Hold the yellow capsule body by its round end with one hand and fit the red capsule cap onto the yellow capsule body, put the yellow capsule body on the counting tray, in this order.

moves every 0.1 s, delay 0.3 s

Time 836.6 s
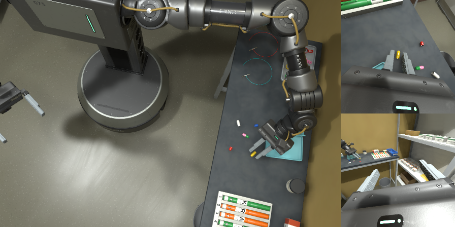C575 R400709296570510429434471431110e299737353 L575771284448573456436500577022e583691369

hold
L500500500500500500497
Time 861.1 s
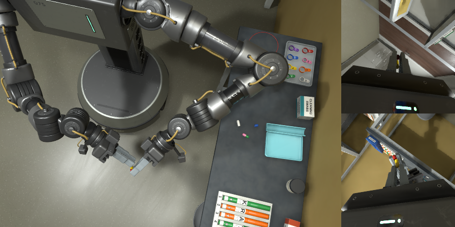C575 R472746275574545450503572569009e375753335 L470751267430537438496412452009e574712339

L499500502504500500500
L499501502506500500500
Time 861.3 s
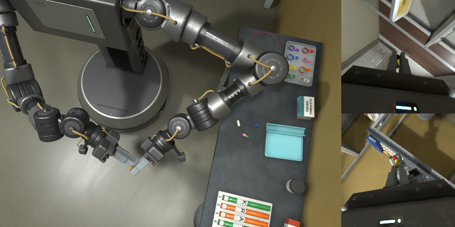C575 R472746275574545450503572569009e375753335 L470751267430537438496412452009e574712340

L500501502509500500500
L500501502512500500500
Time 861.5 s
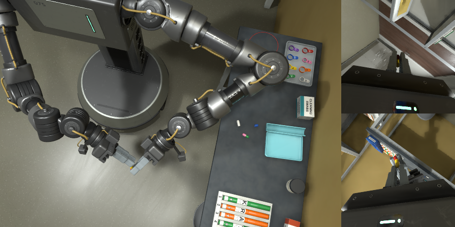C575 R472746275574545450503572569009e375753335 L470751268430538439496413451009e574712339

L500501502513500500500
L500501502512500500500
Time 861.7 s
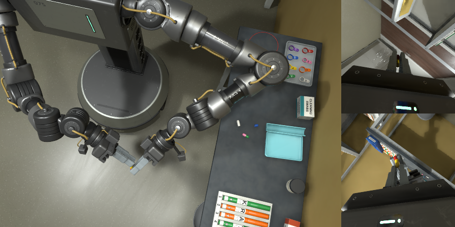C575 R472746275574545450503572569009e375753335 L470751268430541441496416446009e573711339

L500500502509500500500
L500499502505500500500
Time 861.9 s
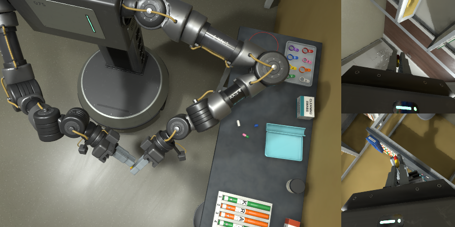C575 R472746275574545450503573569009e375753335 L470751268431546445496421439009e573710337

L499498502502500500500
hold
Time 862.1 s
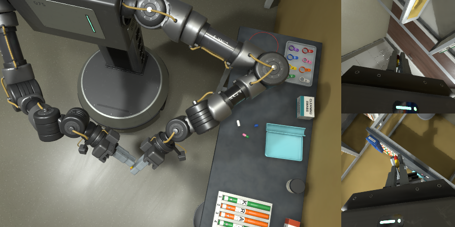C575 R472746275574545450503572569009e375753335 L470752269431551449496427432009e572710336

L499498502
hold
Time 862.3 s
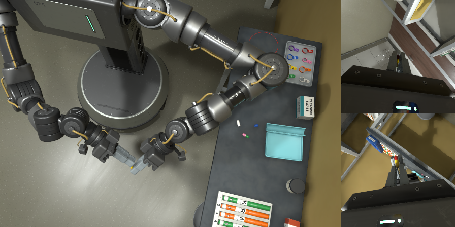C575 R472746275574545450503572569009e375753335 L470752269431552450496429430009e572710336

L500498502
hold
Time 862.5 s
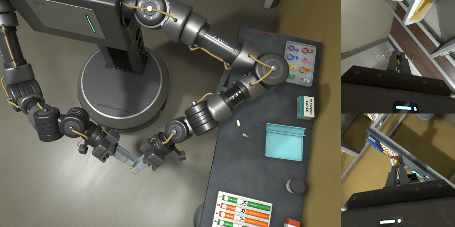C575 R472746275574545450503572569009e375753335 L470751269431553450496429430009e572710336

hold
L499498502
L499497502
L499497503499501501500
L499497503
